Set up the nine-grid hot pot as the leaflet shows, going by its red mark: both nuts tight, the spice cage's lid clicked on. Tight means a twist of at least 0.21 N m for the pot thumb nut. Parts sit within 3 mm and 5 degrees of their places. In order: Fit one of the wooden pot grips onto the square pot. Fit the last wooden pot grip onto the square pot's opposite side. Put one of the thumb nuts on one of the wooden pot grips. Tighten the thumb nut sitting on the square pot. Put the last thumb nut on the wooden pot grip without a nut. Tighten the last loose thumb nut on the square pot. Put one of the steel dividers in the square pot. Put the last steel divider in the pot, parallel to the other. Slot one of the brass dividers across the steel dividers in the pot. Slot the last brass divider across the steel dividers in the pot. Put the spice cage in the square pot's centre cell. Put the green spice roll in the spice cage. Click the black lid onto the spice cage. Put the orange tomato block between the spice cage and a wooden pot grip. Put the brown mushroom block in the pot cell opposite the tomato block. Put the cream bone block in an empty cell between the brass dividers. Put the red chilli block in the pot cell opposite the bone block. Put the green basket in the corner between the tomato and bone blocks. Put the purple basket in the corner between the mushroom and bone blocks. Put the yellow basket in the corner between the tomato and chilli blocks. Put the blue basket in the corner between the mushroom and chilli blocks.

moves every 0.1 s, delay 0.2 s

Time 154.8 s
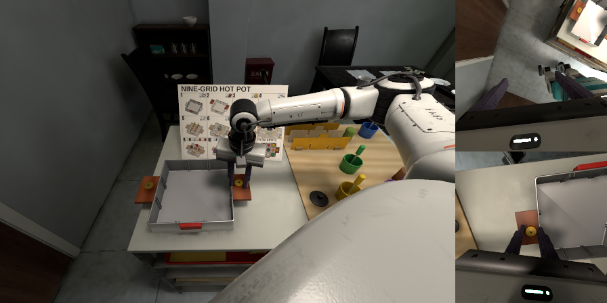C545 R506625342501600500400501502036e579544335 L398521235500600500582500557128e400484166 E466545

R500500500500447500500
R500500500500446499500
R500500500500446499500
R500500500500450500500
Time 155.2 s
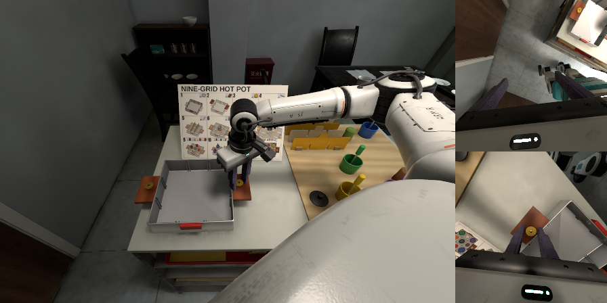C545 R506625342500600500424500435036e580543335 L398521235500600500582500557128e400484166 E466545

R500500500500469500500e501497500
hold
hold
R500500500500500500477
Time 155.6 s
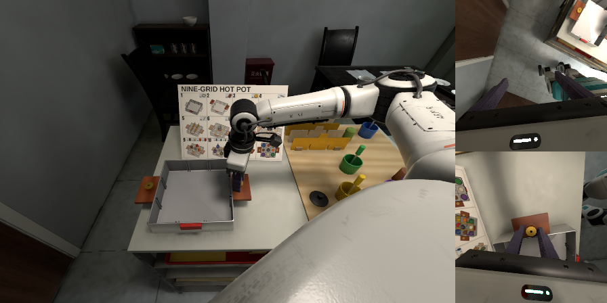C545 R506625342500600501473501404036e579543335 L398522235500600500582500557128e400484166 E466545

R501500500500500500500
hold
R500500500
hold
hold
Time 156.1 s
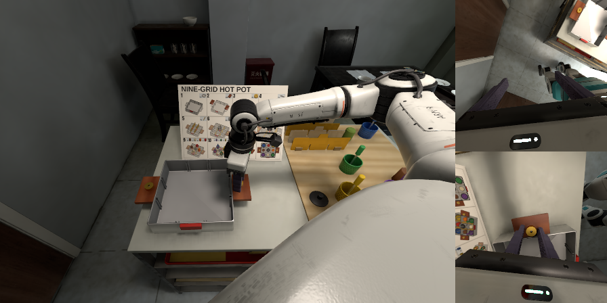C545 R506625342500600501473501404027e580543335 L398522235500600500582500557128e400484166 E466545

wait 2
R500500500500522500500
R500500500500543500500
R500500500500549500500
R500500500500550500500e501500500
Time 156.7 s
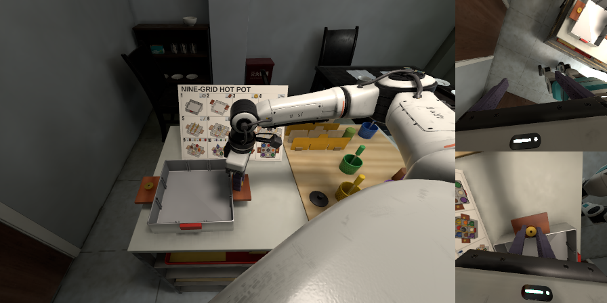C545 R506625342500600500451501413027e580544335 L398522235500600500582500557128e400484166 E466545

R499500500500550500500
R499500500500550501500
R499500500500550501500
R499500500500550501500
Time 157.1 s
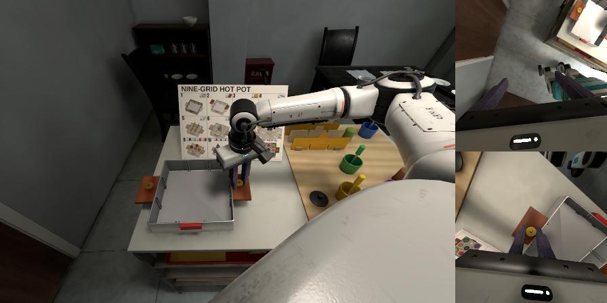C545 R506625342500600500404501471027e580544335 L398521235500600500582500557128e400484166 E466545

R499500500500550501500e500499500
R499500500501550501500
R499500500501550501500
R499500500500550501500
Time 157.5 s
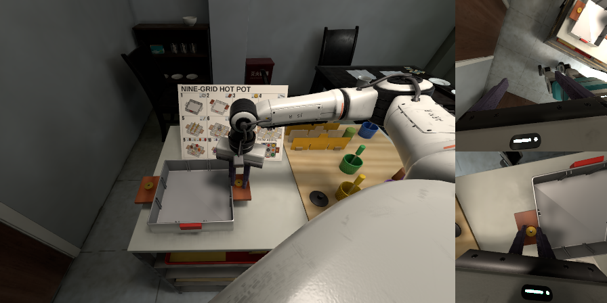C545 R506625342501600500411500546027e579544335 L398521235500600500582500557128e400484166 E466545

R499500501500550501500
R499500501501550501500
R499500501501550501500
R499500501501550501500e500498500
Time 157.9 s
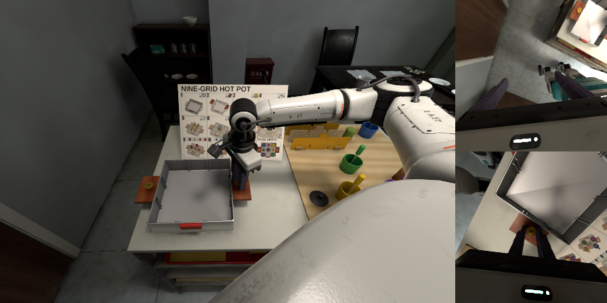C545 R506625342501600500469500595027e580546334 L398521235500600500582500557128e400484166 E466545

R499500501501550501500
R499500501501549501500
R499500501501545501500
R499500501501542501500
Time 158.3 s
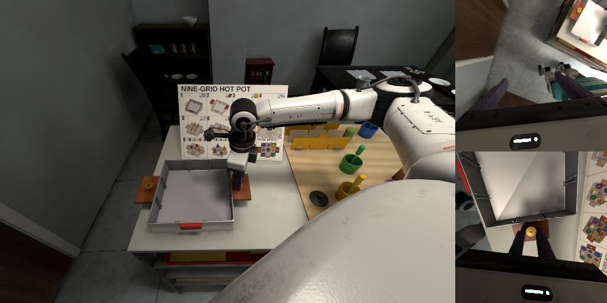C545 R506625342500600500544500590027e580546334 L398521235500600500582500557128e400484166 E466545

R499500501501541500500
R499500501501541500500
R499500501501541500500
R500500501501541500500
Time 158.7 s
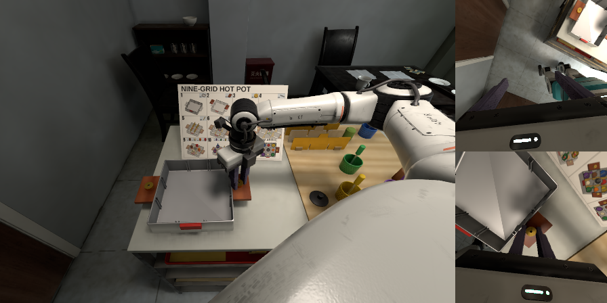C545 R506625342500600500589500545027e580548334 L398521235500600500582500557128e400484166 E466545

R500500500500541500500e501500500
R500500499500540501500
R499500499500540501500
R499500499499539500500
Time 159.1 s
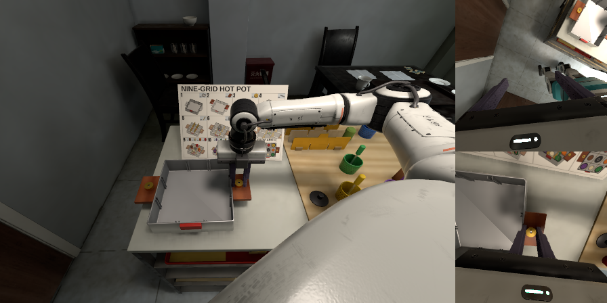C545 R506625343500600501599500485025e580548334 L398521235500600500582500557128e400484166 E466545

R499500500499525500500
R499500501500510501500
hold
hold
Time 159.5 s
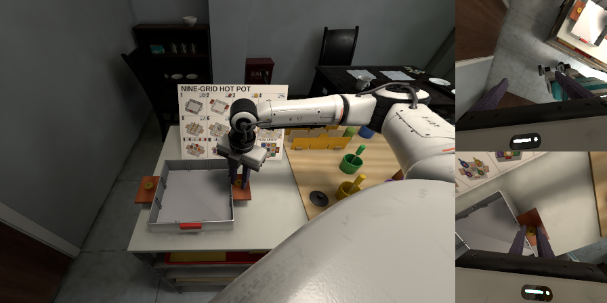C545 R506625342500600500584500446026e580549334 L398521235500600500582500557128e400484166 E466545

R499500501500512500500
R499500501500522500500
R499500500501526501500e500498500
R499500500501524501500
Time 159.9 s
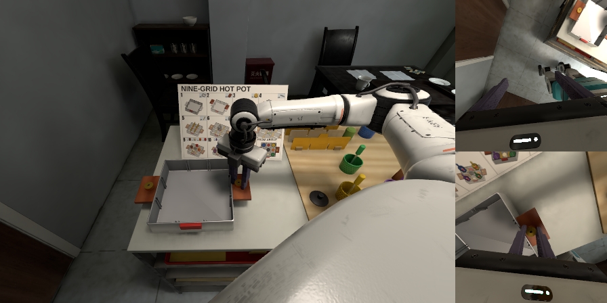C545 R506625342501600500578500437027e580549333 L398521235500600500582500557128e400484166 E466545

R500500501500515500500
hold
hold
R500500501500500500514
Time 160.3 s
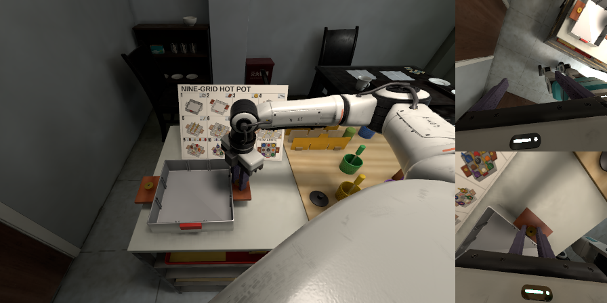C545 R506625342500600501558500419027e580549334 L398521235500600500582500557128e400484166 E466545

hold
hold
hold
hold
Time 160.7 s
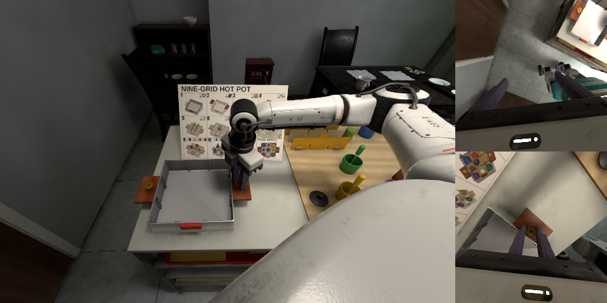C545 R506625342500600501557500418040e580549334 L398521235500600500582500557128e400484166 E466545

hold
R500492500
R502484500500500500484
R510479500
R520479501500499500500
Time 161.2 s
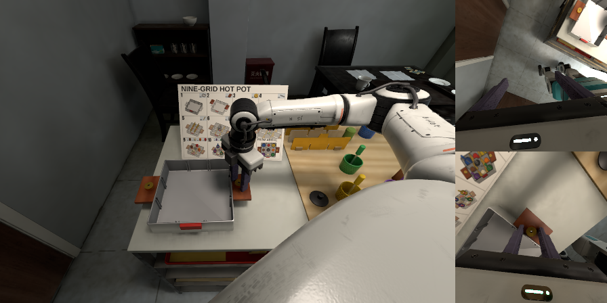C545 R506623342500600501557500418040e581548333 L398521235500600500582500557128e400484166 E466545

R532487503500498500500
R540497504499497500500
R533501503
R521502502500499500500
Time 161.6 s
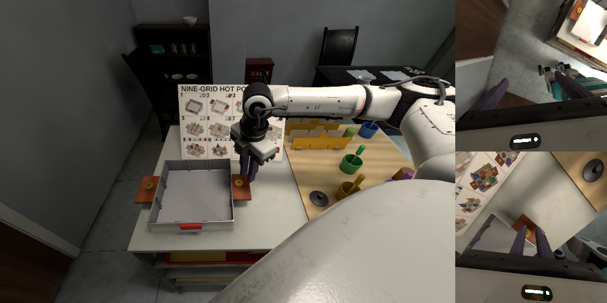C545 R517616343500600501559501419024e593543327 L398521235500600500582500557128e400484166 E466545

R510501501
hold
hold
hold
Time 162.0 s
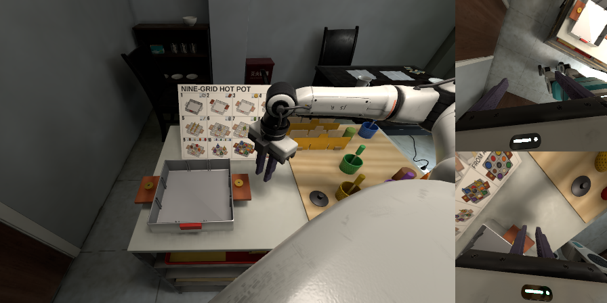C545 R526616344500600500560501420024e598542324 L398521235500600500582500557128e400484166 E466545

B500500505
B500500513
B500500523
R499500500 B500500532
L500500499 B500500540
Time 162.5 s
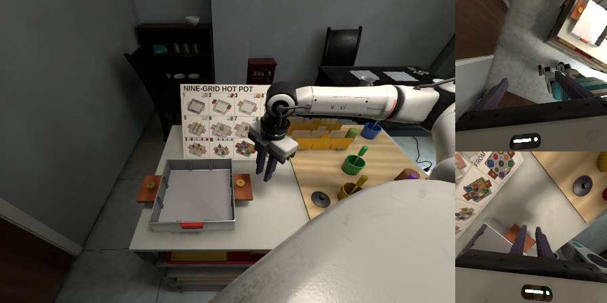C545 R525616344500600500560500420024e598542324 L398521235500600500582500557128e400484166 E466545

B500500547
B500500555
R499500500 B500500562
R499500500500499500500 L499500499 B500500567
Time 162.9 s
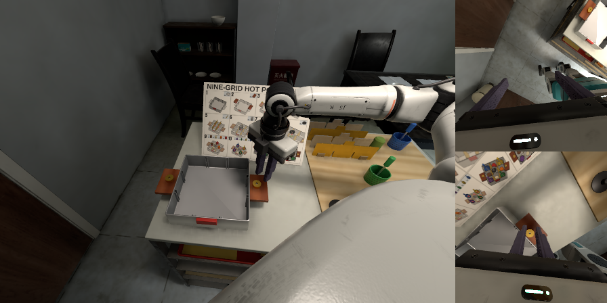C545 R525616344500600500560500420024e595542326 L398521235500600500582500557128e402484164 E466545

B500500571
B500500574
B500500577
B500500579
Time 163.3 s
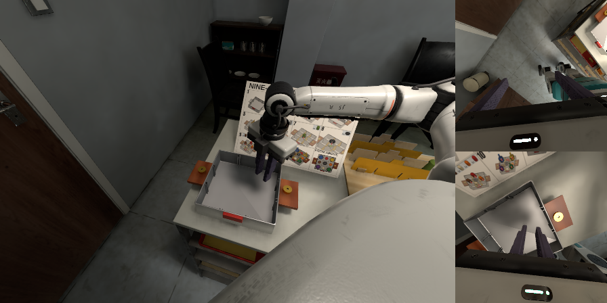C545 R525616344500600500561500421024e594542327 L398521235500600500582500557128e402484163 E466545

B500500579
B500500577
B500500575
B500500572
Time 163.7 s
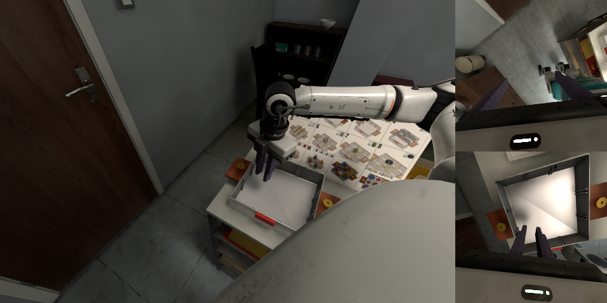C545 R525616344500600500561500421024e594542327 L398521235500600500582500557128e402484163 E466545

B500500568
B500500563
B500500557
B500500551
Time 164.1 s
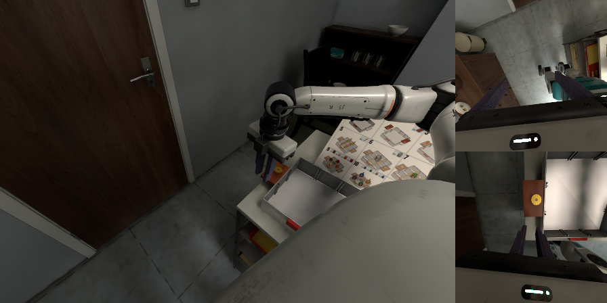C545 R525616344500600500561500421024e595542326 L398521235500600500582500557128e402484163 E466545

B500500543
L501500501 B500500534
R501500500 B500500525
B500500517
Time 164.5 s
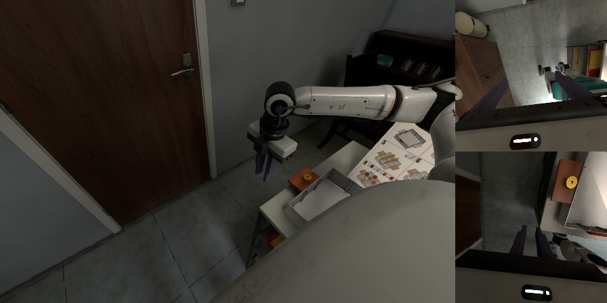C545 R525616344500600500561500421024e596542325 L398521235500600500582500557128e401484165 E466545

R501500500500501500500 L500500501
B496500501
B487500499
R501500499 B476500500
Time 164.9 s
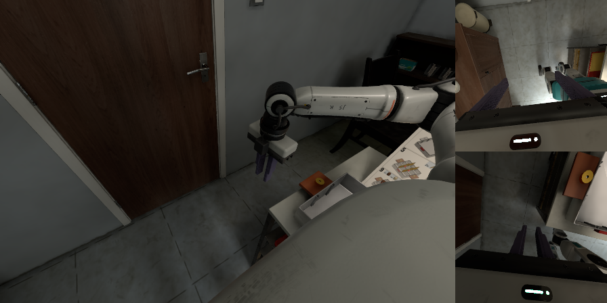C545 R526616344500600500560500420024e598542324 L398521235500600500582500557128e401484166 E466545

B465500500
B456500500
B449500500
B443500500
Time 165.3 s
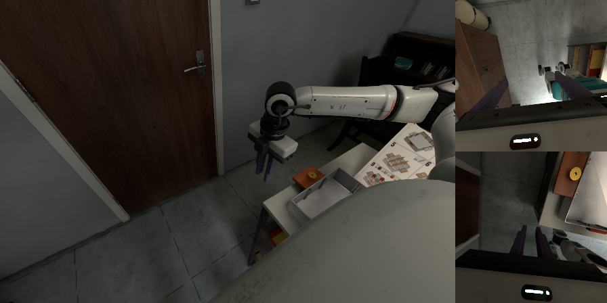C545 R526617344500600500560500420024e599542322 L398521235500600500582500557128e402484164 E466545

B439500500
B436500500
B436500499
B437500499
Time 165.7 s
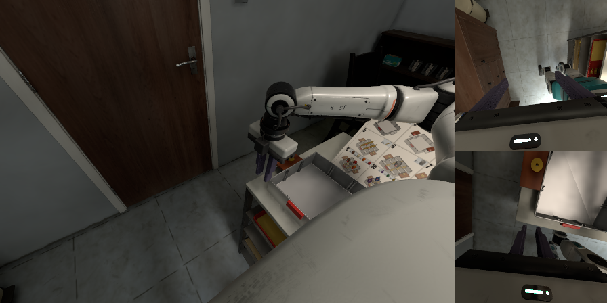C545 R526616344500600500560500420024e600542321 L398521235500600500582500557128e402484163 E466545

B440500500
B445500500
B452500500
B460500500
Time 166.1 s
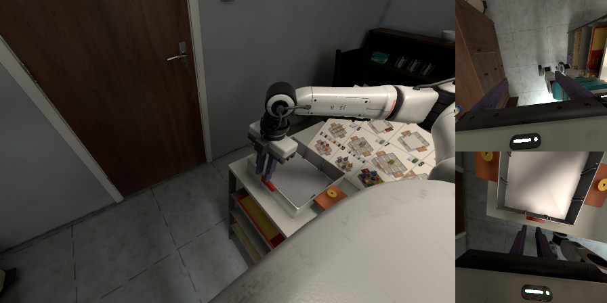C545 R525616344500600500560500420024e599542322 L398521235500600500582500557128e402484164 E466545

B469500500
B479500500
B490500500
B498500494
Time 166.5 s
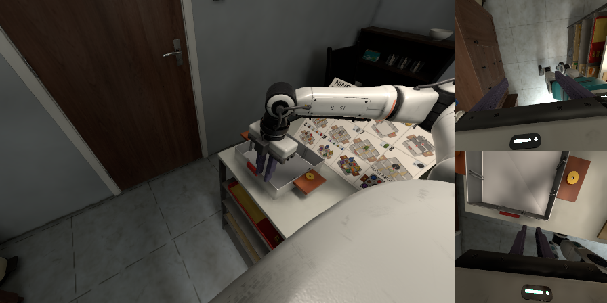C545 R525616344500600501560501420024e598542324 L398521235500600500582500557128e401484166 E466545

B501500479
B500500462
R502500500 B499500449
L501499500 B499500444
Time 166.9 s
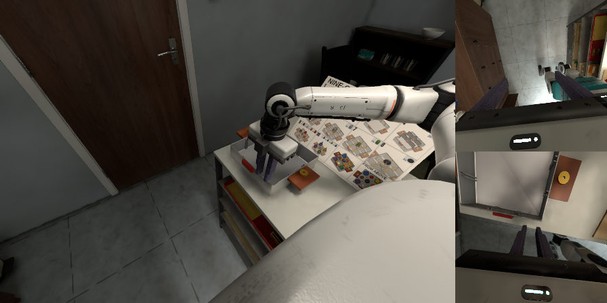C545 R526616344500600500560500420024e600542322 L398521235500600500582500557128e400484168 E466545

L500500501 B500500446
B500500456
B500500473
hold
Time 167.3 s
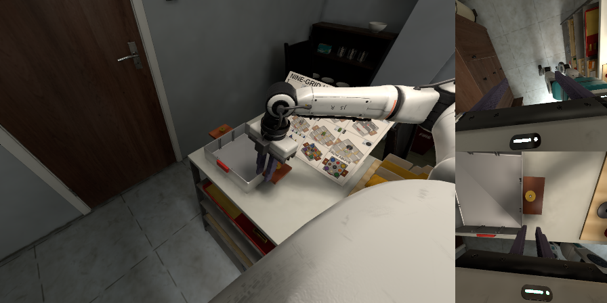C545 R526616344500600500560500420024e599542322 L398521235500600500582500557128e400484168 E466545

R498499499 L500500498
R498500500
hold
hold
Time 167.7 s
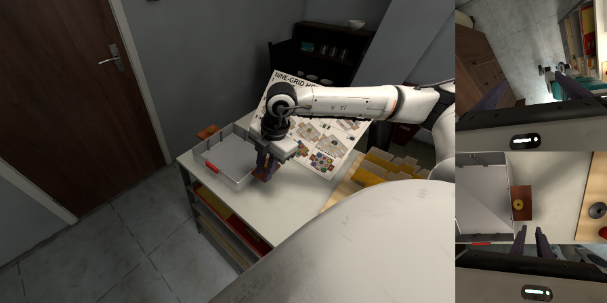C545 R525616344500600500560500420024e598542324 L398521235500600500582500557128e400484166 E466545

hold
hold
R506499500500497500500
R515499500500494500500
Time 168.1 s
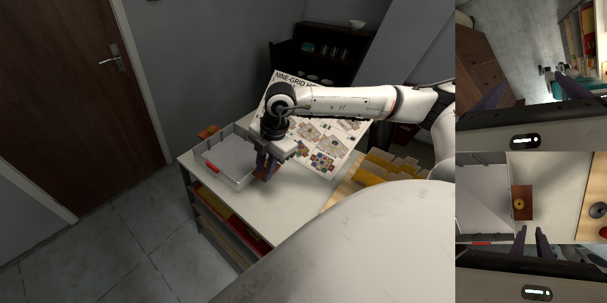C545 R525616344500600500560500420024e598542324 L398521235500600500582500557128e400484166 E466545

R526498500500490500500
R535496500500486500500
R541496500500484500500
R543496500500483500500
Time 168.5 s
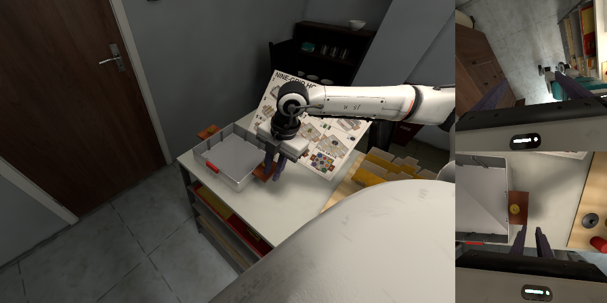C545 R536615344500600500572500430024e606539317 L398521235500600500582500557128e400484166 E466545

R543496500500483500500
R543496500500483500500
R544496500500482499500
R543496501500482499500
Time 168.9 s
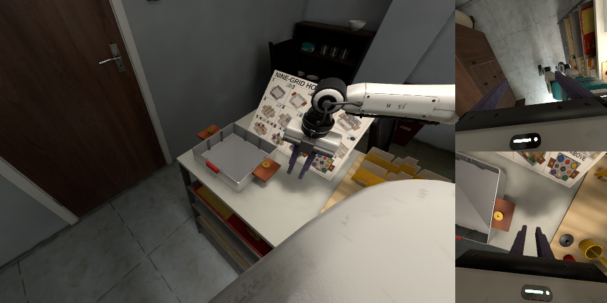C545 R556614344500600501587501451024e617533302 L398521235500600500582500557128e400484166 E466545

R543496501499482500500e513492470
R543496500499483500500
R543496500500483499500
R543497500500482499500
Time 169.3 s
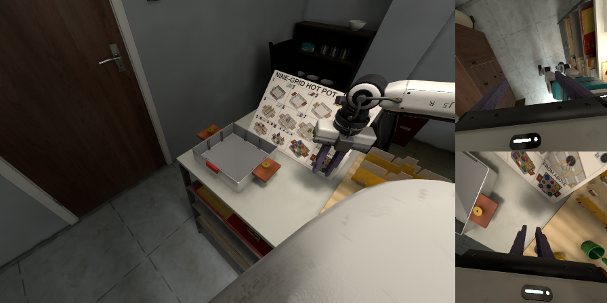C545 R573612345499600500597501474024e622529292 L398521235500600500582500557128e400484166 E466545

R543497500500482500500
R544496500500482500500e504498480
R544496501500483499500
R543496501500483499500
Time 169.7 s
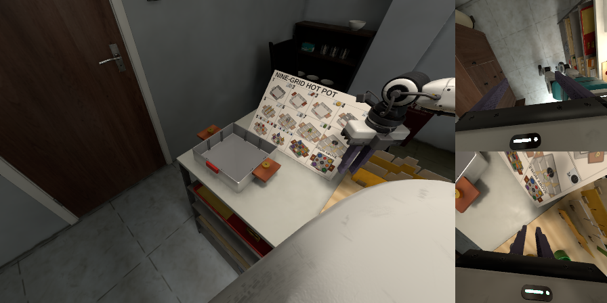C545 R595610345500600500600500504024e625525278 L398521235500600500582500557128e400484166 E466545

R543496500500482500500
R543497500500482500500
R543498501501482499500
R543499500500482499500e501503495
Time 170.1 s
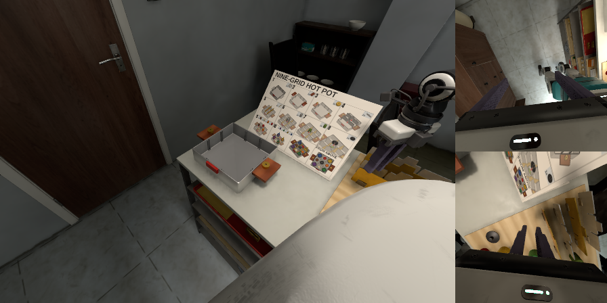C545 R614608345499600500595501531024e626524273 L398521235500600500582500557128e400484166 E466545

R543499500500483499500e501505498
R542501501500483500500e501507502
R540504500500483500500
R536505500500485499500
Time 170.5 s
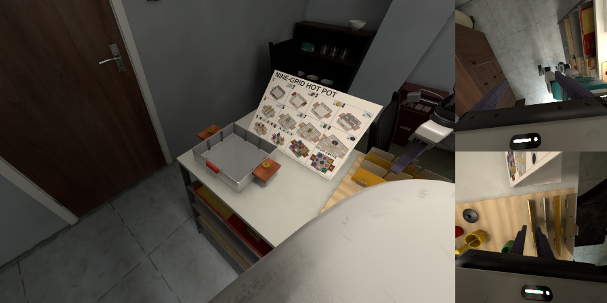C545 R633609345499600500584501555024e626527272 L398521235500600500582500557128e400484166 E466545

R526505501500489499500
R516504501501493499500
R508502500
R503501500
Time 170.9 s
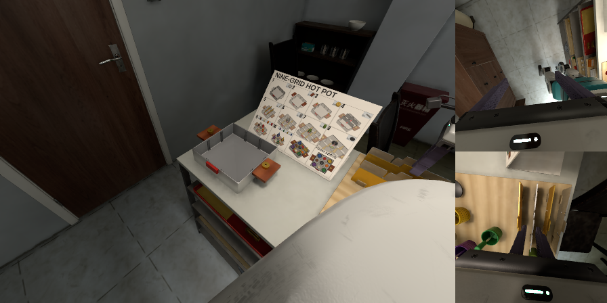C545 R645611345499600500573500569024e626528274 L398522235500600500582500557128e400484166 E466545

hold
hold
hold
R500508500499499500500
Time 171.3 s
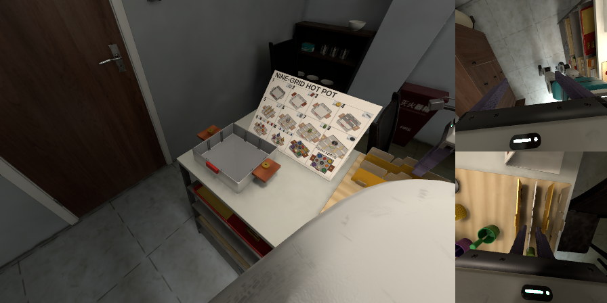C545 R646611345500600501572500569024e626528274 L398522235500600500582500557128e400484166 E466545

R500517500499498500500
R500524501500498500500
R501526500500499500500
R500519500
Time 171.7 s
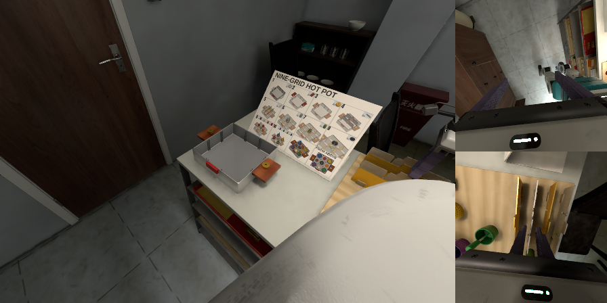C545 R646618345500600500571500571024e626530276 L398522235500600500582500557128e400484166 E466545

R500511500e500505502
Re500504498
R500501500
hold
